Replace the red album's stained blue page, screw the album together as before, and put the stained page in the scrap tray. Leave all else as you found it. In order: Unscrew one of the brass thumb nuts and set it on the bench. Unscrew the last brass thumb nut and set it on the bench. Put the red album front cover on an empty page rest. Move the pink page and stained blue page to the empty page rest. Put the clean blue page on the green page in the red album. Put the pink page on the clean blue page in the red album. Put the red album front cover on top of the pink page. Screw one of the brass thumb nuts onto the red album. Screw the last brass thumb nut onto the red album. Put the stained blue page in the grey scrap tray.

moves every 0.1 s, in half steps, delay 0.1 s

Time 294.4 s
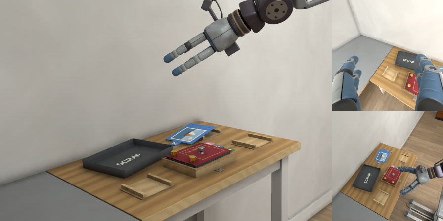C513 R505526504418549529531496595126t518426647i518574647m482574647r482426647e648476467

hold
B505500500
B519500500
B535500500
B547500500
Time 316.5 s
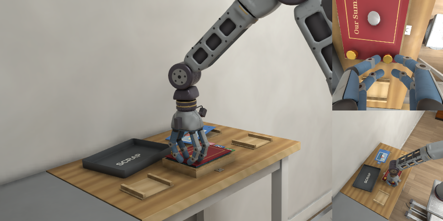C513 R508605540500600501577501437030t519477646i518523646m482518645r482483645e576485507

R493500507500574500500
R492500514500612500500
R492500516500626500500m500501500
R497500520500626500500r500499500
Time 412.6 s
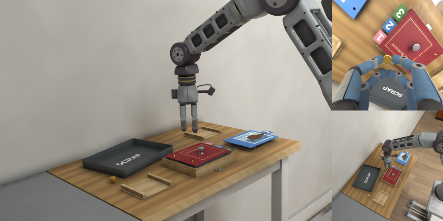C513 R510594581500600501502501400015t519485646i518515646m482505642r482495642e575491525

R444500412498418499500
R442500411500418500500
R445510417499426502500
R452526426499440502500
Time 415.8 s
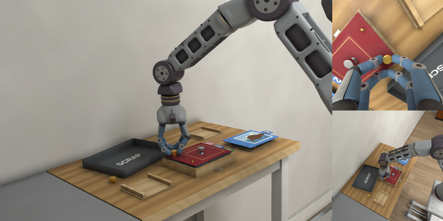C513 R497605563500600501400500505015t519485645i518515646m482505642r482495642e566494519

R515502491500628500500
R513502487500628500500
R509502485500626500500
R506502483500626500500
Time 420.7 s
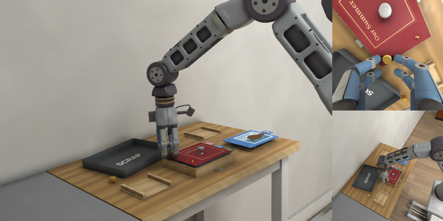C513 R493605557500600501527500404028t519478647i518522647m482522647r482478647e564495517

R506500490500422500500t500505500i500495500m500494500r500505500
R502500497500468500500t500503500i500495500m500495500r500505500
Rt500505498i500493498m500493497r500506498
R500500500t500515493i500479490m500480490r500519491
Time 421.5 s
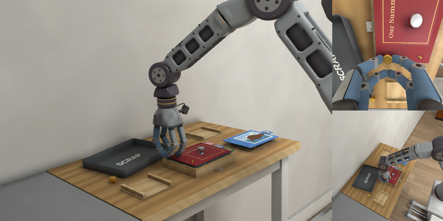C513 R494605556500600501565501424015t519485646i518515646m482504642r482494642e565494516

R496500518500626500500
R500498519500628500500i500473487m500484492r500516492
R504498517500628500500t500519492
R508498517501628498500i500474487m500485492
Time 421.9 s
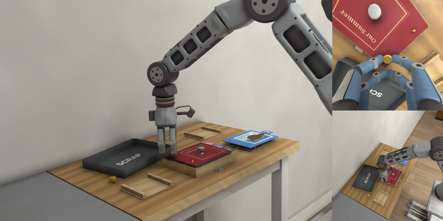C513 R493605559500600500484500401015t519485646i518515646m482504642r482494643e564495518

R512500515501626498500
R514500511500626500500t500518492i500475489m500486493r500514493
R516498508500628500500t500517492i500476489m500487493r500513493
R518498504500628500500t500517493i500477490m500488494r500513494
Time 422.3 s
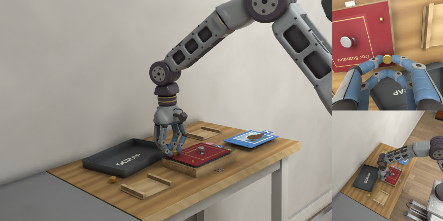C513 R495605563500600501408500461015t519484646i518515646m482504643r482494643e565495519

R519498500500628500500t500516493i500478490r500512494
R518498494500628500500m500489494
R515500491500628500500i500479491m500489495r500511495
R513500487500628500500t500515494m500490495
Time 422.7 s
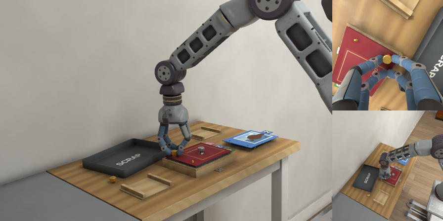C513 R499605562500600500412500548015t518484646i518515646m482504643r482494643e568493518

R512500484500628500500
R506500483501626498500
R503500480501626498500i500480491r500510495
R498500480502628501500m500491495
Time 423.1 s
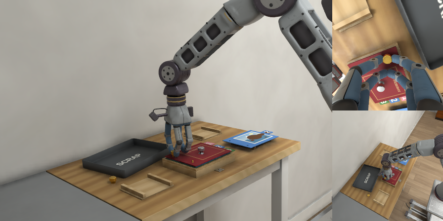C513 R502605559501600500482500598015t518484647i518515646m482505643r482493643e569491516

R495500481502628501500t501514494
R490500482500628500500m500491496
R486500484500626500500
R483500490500626500500
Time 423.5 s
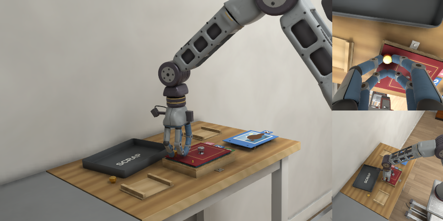C513 R501605556500600501557499582015t518484646i518516646m482505643r482493643e569491515

R481500493502628501500
R479500496500628500500
R482500498500618500500t500511496i500485494m500493497r500507497
R488500500500578500500t500504499i500494498m500497499r500503499
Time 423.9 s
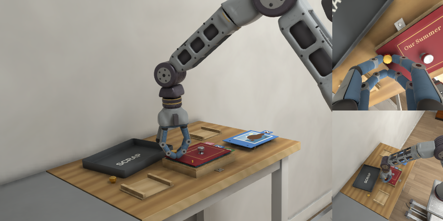C513 R497605554500600501600500507015t519485646i518516646m482505643r482493643e567492515

Rt500499500i500500501m500501500r500499500
Ri500501500
R500500500t500499500m500501500
Ri500501500m500501500r500499500
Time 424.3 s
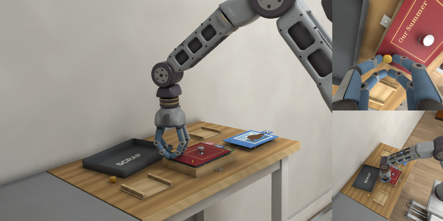C513 R496605554500600500596500473020t519482647i518518647m482507643r482492644e566492515

Rt500497500i500503500m500503500r500497500
Rt500494499i500506499m500510501r500491501
Rm500512502r500489502
Rt500498500i500502500m500511502r500491502
R502500501500492500500m500507502r500494502
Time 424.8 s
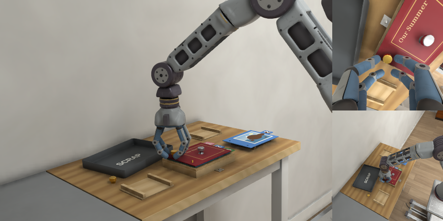C513 R496605554500600500596500473030t519477646i518523646m482517645r482483645e566492515

R507500500500452500500
R514498499500406500500m500502501r500498501
R518498502500378500500
R519500507500372500500m500501500r500499500
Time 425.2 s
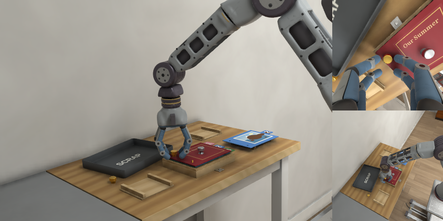C513 R498605554500600501596500527029t519477647i518522647m482522646r482478647e568491515

R517502510500372500500
R513500513500374500500
R509500515500374500500
R507500519500372500500
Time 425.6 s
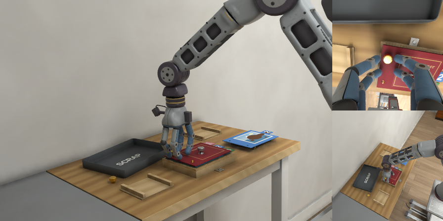C513 R501605557500600501539499592029t519477647i518522647m482522646r482478646e569491515

R502500520500372500500
R497500520498372499500
R492498516498374499500
R490500517500374500500
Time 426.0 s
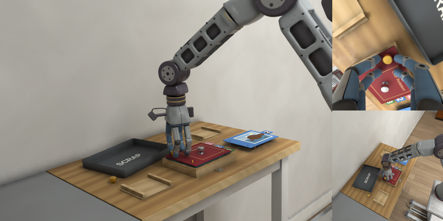C513 R501605560500600501462500593029t519477647i518522647m482522646r482478646e569492517

R487500513500372500500
R484500511500372500500
R482500506500372500500
R482500503500374500500
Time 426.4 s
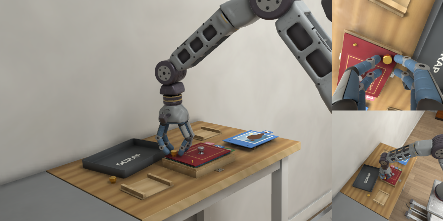C513 R498605563500600501402500517029t519477647i518522647m482522646r482478646e567494519

R480500497498374499500
R481500493498374499500
R483500490500372500500
R487500487499372502500
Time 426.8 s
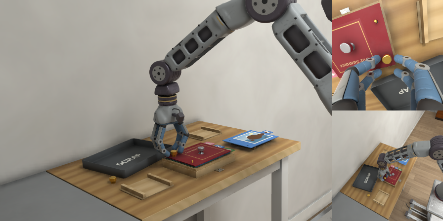C513 R494605562500600501418501443029t519477647i518522647m482522646r482478646e565495519

R491500485499372502500
R494500482500374500500
R498500480500374500500
R503500480500372500500t500502500i500498500m500499500r500501500
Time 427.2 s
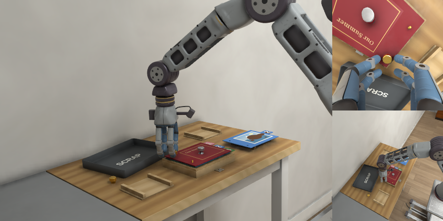C513 R493605559500600501493501400029t519477647i518522647m482522646r482478646e564495518

R507500481500372500500t500505500i500495500m500496500r500505500
R508500484500382500500t500505500i500495500
R506502490498424499500t500505500i500495500m500496500r500505500
R504500498500468500500t500505500i500495500m500495500r500505500
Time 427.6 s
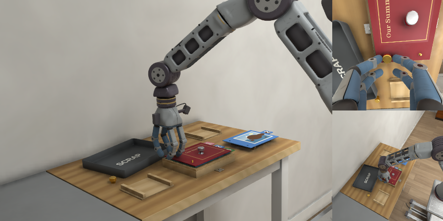C513 R494605555500600501570501429020t519482647i518518647m482519646r482482647e565494516

R500500500500494500500t500500499r500504500
R500500500t500502499i500498499m500499500r500501500
R499500502500510500500t500512495i500484493m500487494r500514494
R496500507500550500500t500521491i500472486m500475487r500526487
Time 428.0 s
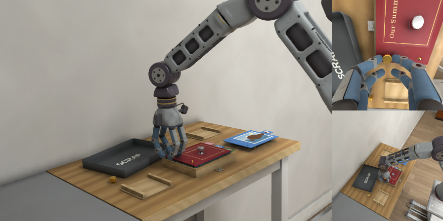C513 R494605555500600501574500433018t519483647i518516647m482515646r482486646e565493515

R492500514500596500500t500526487i500466480m500470483r500530482
R492500516500622500500t500524488i500467482m500479488r500521487
R496498518500626500500t500522490i500468484m500481490r500519489
R500498519500626500500t500521490i500470485m500483491r500517490
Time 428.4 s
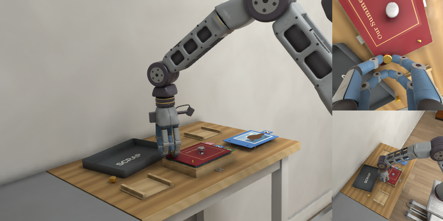C513 R493605558500600500517500401015t519485646i518515646m482506642r482496642e564494517

R505500519501628498500t500520491i500471486m500484492r500516491
R508500517501628498500t500519492i500472487m500485493r500515492
R512498515500628500500i500473487
R514498511502626501500t500518492i500474487m500486493r500514493
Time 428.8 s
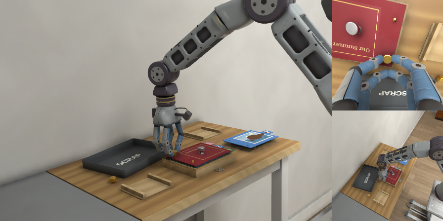C513 R494605562500600500434501425015t519484646i518515646m482506642r482496642e564495519

R516500508500626500500t500518492i500475488m500487493r500513493
R518500504500628500500t500517493i500476489m500488494r500512494
R519500500500628500500i500477490m500489495r500511495
R518500494501628498500t500516493i500478490r500510495
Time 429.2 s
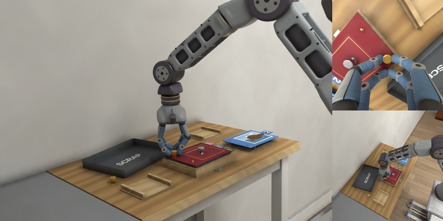C513 R498605563500600501401500516015t518484647i518515646m482506643r482495643e567494519

R515500491500628500500m500490496
R513500487500628500500t500515494i500479491m500491496r500510495
R512500484500626500500r500509495
R506500483500626500500i500480491
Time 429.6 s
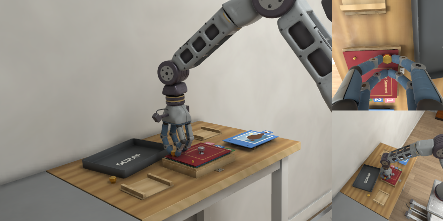C513 R501605561500600500442500581015t518484647i518515646m482506643r482495643e568492518

R503500480500628500500r500509496
R498500480500628500500
R494500480501628498500
R490500482503628499500
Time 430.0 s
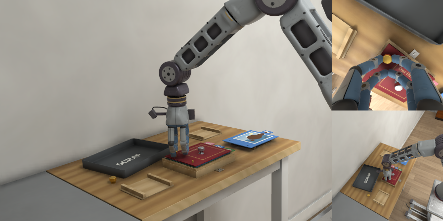C513 R502605557500600500527500596015t518484647i518515646m482506643r482495643e570491516

R486500484502626501500t500514495i500480492m500492497r500508496
R483500490502626501500i499481492
R481500493500628500500
R480500495500628500500t501513495m500493497r500507497
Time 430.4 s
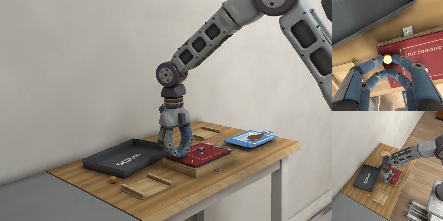C513 R499605555500600501592500539016t518485647i518516647m482506643r482495643e569491515

R482500498500618500500t501509497i499486495m500495498r500505498
R488500500500578500500t500503499i500495498m500498499r500502499
Rt499500500i500501500m500501500r500500499
Rt499500500r500499500
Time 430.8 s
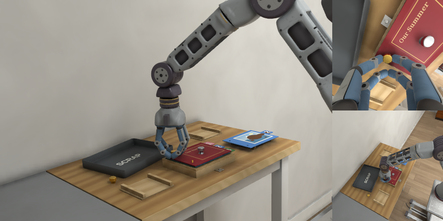C513 R496605554500600501596500473017t518484647i518517647m482507644r482494644e566492515

Rt500499500m500501500
Ri500501500m500501500r500499500
Rt500497499i500503500m500503500r500497500
Rt500494499i500506499m500509501r500490501
Rm500511502r500488502
Rt500498500i500502500m500510502r500489502
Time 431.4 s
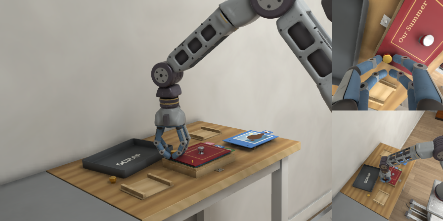C513 R496605554500600501596500473025t518479647i518520647m482511644r482490644e566492515

R500500500500492500500m500506502r500493502
R506500501500452500500m500504501
R513500501500406500500
R520500503500378500500
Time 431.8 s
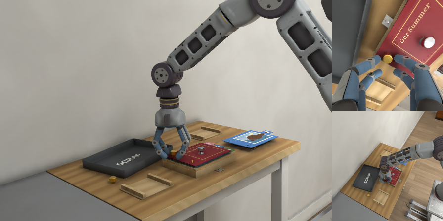C513 R496605554500600501599500485030t518477647i518523647m482521646r482479646e567492515

R518500504500372500500r500499500
R517500510500372500500
R512500515500374500500
R510500518498374499500
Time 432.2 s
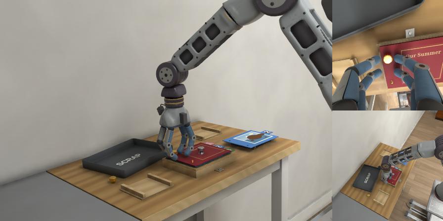C513 R500605555500600501575499566029t518477647i518523647m482522646r482478646e569491515

R506500518498372499500
R503500518500372500500
R498498518499372502500
R493500519500374500500
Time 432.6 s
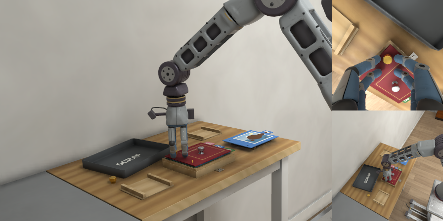C513 R501605559500600501495499600029t518477647i518522647m482522646r482478646e569491516

R490500517500374500500
R487500513500372500500
R484500511498372499500
R482502506498372499500
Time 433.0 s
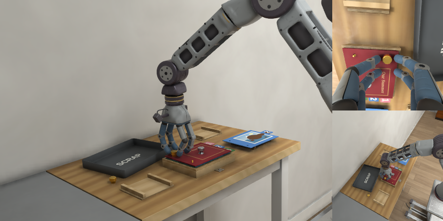C513 R500605562500600501419499559029t518477647i518522647m482522646r482478646e568493518

R480500502500374500500
R482500496500374500500
R481500493500372500500
R485500491500372500500
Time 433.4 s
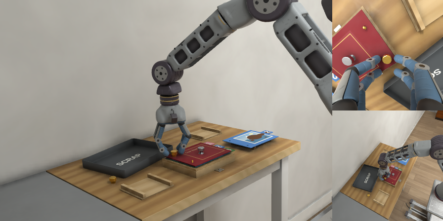C513 R496605563500600501404500474029t518477647i518522647m482522646r482478646e565495519

R487500487499374502500
R489500484498374499500
R493500481500372500500
R498500480500372500500
